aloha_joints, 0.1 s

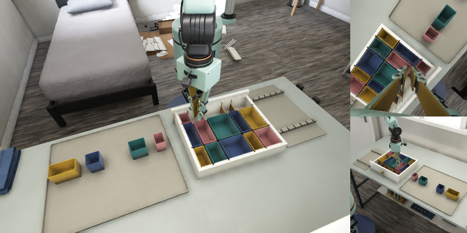R joints 24 34 128 5 17 31, 572 -236 134, 2 2 -100, -87 -49 -3, 13. Torso joints 150. Camera 1055 -462 713, -64 18 -75, 32 95 -5
[0.426, 0.602, 2.236, 0.094, 0.298, 0.543, 0.07, 0.150]

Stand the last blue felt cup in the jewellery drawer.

[0.507, 0.624, 2.176, 0.017, 0.330, 0.347, 0.07, 0.150]
